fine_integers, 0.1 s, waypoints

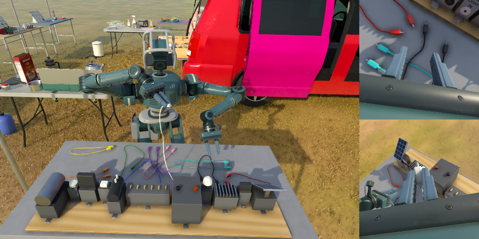R 548 -56 457, 72 51 -46, 58 -82 -1, 12. L 536 208 119, 64 4 -77, 6 -100 0, 42. Base. Camera 1381 -211 894, -83 21 -52, 24 97 2
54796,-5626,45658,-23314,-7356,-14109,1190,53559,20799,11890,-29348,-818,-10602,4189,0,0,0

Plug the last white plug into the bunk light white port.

54063,-6835,55151,-22832,-6478,-15365,0,53371,20357,12308,-28899,-2479,-10454,4190,-12,-8,0
